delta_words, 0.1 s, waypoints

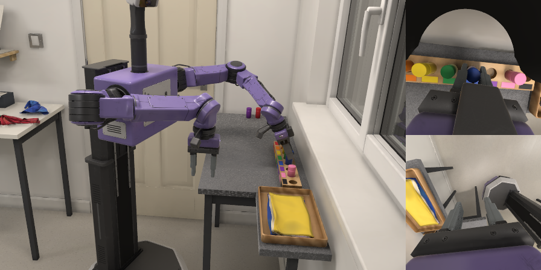R 14 543 1099, 0 100 0, -99 0 11, 50. L 382 645 1483, 43 90 -7, -17 0 -99, 29. Base. Camera 1515, 1 36 93, 100 -2 0

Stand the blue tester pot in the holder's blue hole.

R right 1 tipright 1 L down 6 tipaway 0 close 4 B500500500
